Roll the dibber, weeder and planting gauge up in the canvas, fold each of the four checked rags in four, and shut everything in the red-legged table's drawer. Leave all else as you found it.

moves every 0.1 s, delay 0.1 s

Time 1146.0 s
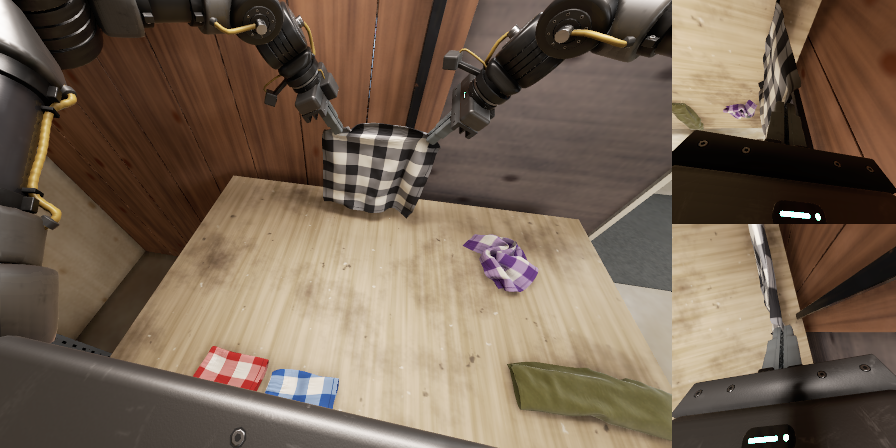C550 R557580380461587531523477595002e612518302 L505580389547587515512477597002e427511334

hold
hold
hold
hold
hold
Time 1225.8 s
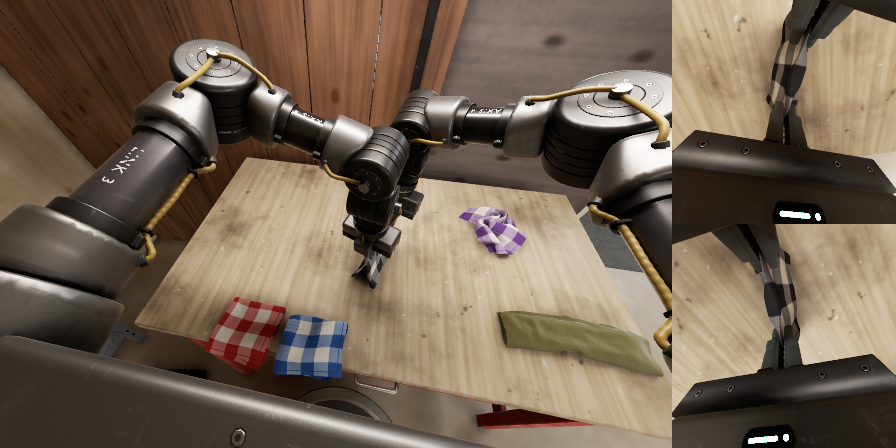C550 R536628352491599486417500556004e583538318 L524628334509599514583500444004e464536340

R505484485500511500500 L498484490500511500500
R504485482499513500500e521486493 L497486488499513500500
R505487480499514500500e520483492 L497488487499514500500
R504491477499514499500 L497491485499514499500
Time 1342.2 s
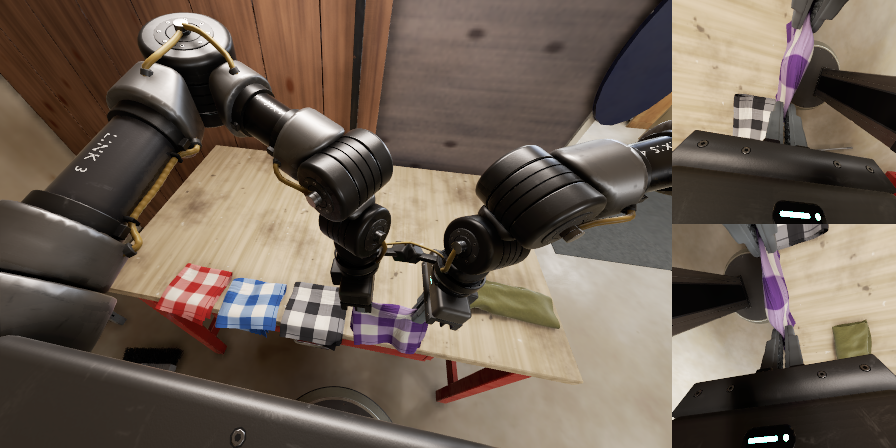C550 R541618295483598493517509598005e611535312 L517618299513598488481490402004e461532343

hold
hold
hold
hold
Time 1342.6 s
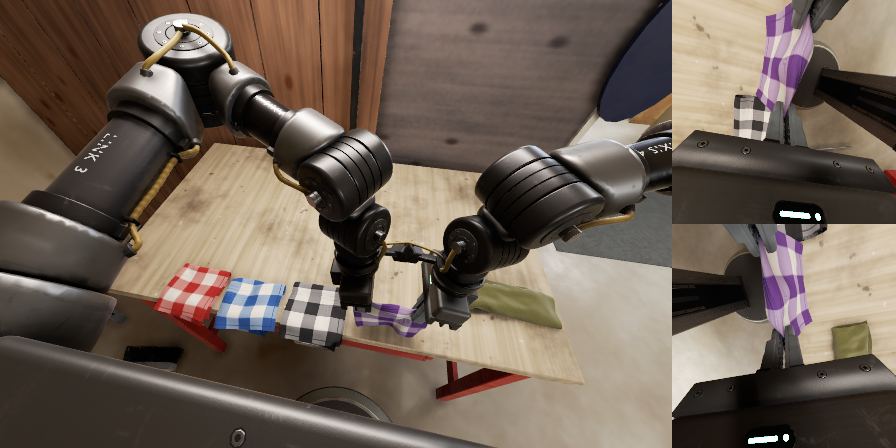C550 R541619293483598492517511598005e610534308 L517619298512598486481489402004e460532339

hold
hold
hold
hold
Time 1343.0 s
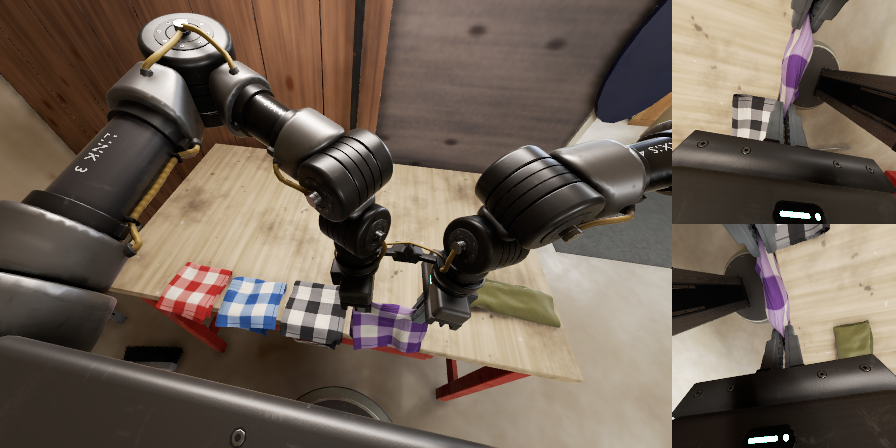C550 R541619293483598492517511598005e610534308 L517619298512598487481489402004e460532339

hold
hold
hold
hold
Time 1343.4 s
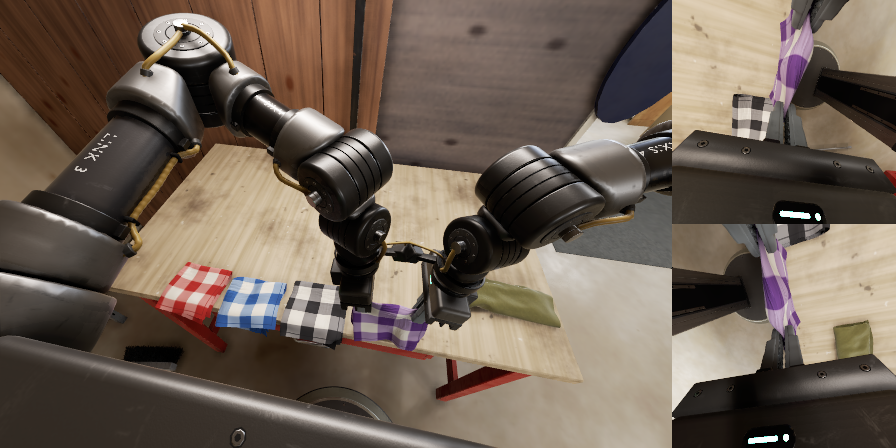C550 R541619294483598492517510598005e610535309 L517619298512598487481489402004e460532340

hold
hold
hold
hold
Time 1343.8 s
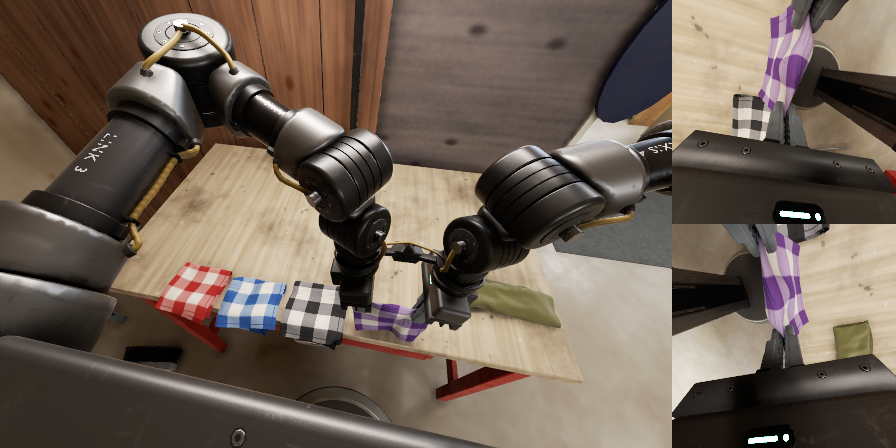C550 R541619294483598492517511598005e610535309 L517619298512598487481489402004e460532340

hold
hold
hold
hold
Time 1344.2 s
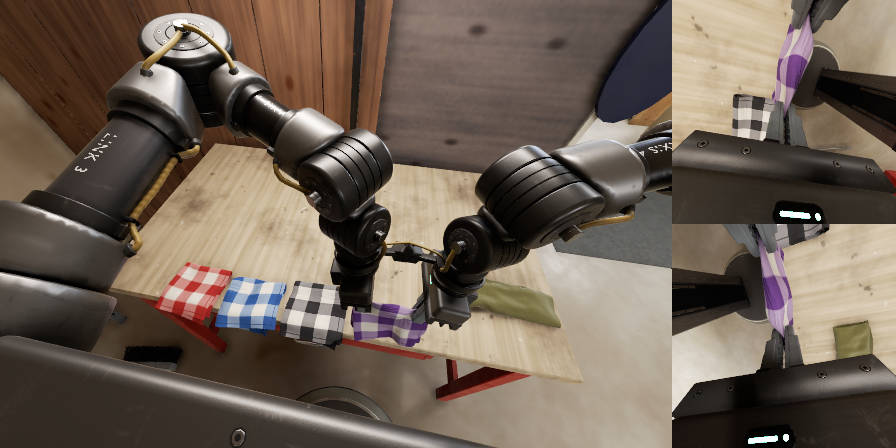C550 R541619294483598492517511598005e610534309 L517619298512598487481489402004e460532340

hold
hold
hold
hold
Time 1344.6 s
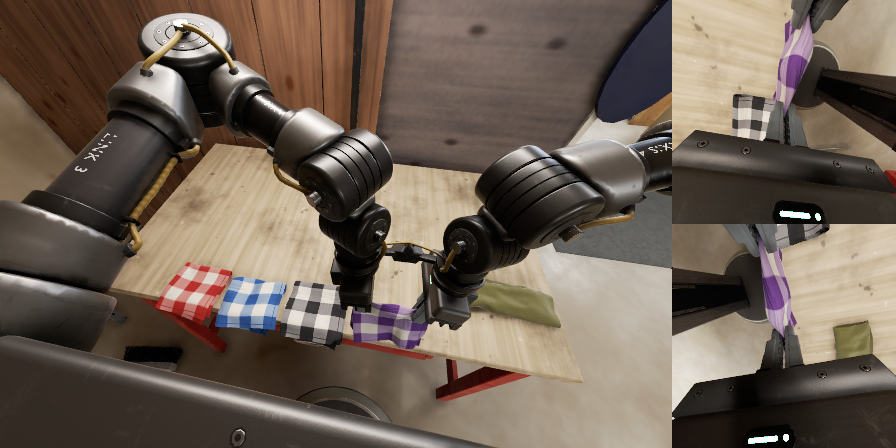C550 R541619294483598492517511598005e610534309 L517619298512598487481489402004e460532340

hold
hold
hold
hold
